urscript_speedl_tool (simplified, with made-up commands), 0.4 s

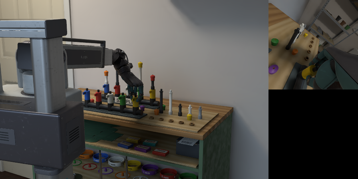R 3 446 1706, 0 100 -1, 76 -1 -65, 26, tips 14 25 121, 24 65 123, 5 65 122, -8 29 64, -18 31 56. Base. Camera 1384, 0 23 97, 100 1 0

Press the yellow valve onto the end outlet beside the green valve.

speedl(in_tool([0.001, -0.002, -0.035, 0.00, 0.00, 0.00]), a=5)
rq_move(141)
set_thumb([0.002, -0.023, 0.001])
set_index([0.000, 0.026, 0.000])
set_middle([0.001, 0.035, 0.002])
set_ring([0.000, 0.002, 0.020])
set_little([-0.002, -0.003, 0.012])
set_base([0.000, 0.000, 0.000])
